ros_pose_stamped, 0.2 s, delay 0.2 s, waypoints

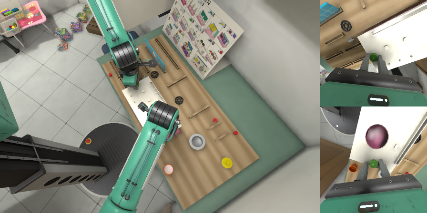R 393 -220 949, 1 0 -100, 88 47 0, 33. L 412 31 948, 0 0 -100, -64 -77 0, 23. Base. Camera 320 -348 1620, 16 32 -93, 81 -58 -6
right_pose: {position: {x: 0.3930, y: -0.2201, z: 0.9491}, orientation: {x: 0.513, y: 0.858, z: 0.000, w: 0.005}}
right_gripper: {position: 0.0325}
left_pose: {position: {x: 0.4116, y: 0.0315, z: 0.9478}, orientation: {x: -0.940, y: 0.340, z: 0.000, w: 0.002}}
left_gripper: {position: 0.0235}
base: {forward: 0.0000, left: 0.0000, turn_left: 0.000}

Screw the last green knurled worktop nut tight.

right_pose: {position: {x: 0.3941, y: -0.2200, z: 0.9497}, orientation: {x: 0.570, y: 0.822, z: 0.001, w: 0.002}}
right_gripper: {position: 0.0195}
left_pose: {position: {x: 0.4117, y: 0.0304, z: 0.9480}, orientation: {x: -0.939, y: 0.343, z: -0.001, w: 0.001}}
left_gripper: {position: 0.0186}
base: {forward: 0.0005, left: 0.0002, turn_left: 0.001}
